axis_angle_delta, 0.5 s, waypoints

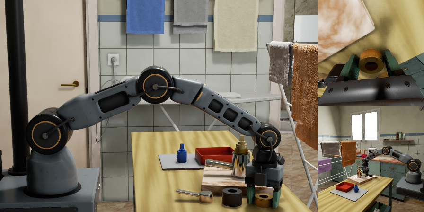R 654 -28 13, 0 0 -100, 85 -52 0, 60. Base. Camera 272 -1264 493, 7 98 -16, 100 -7 0

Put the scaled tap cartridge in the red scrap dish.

position: -0.4 3.0 13.2; rotation: 0.02 0.00 -1.00 24.6; gripper: 3.8
base: 0.0 0.0 0.0
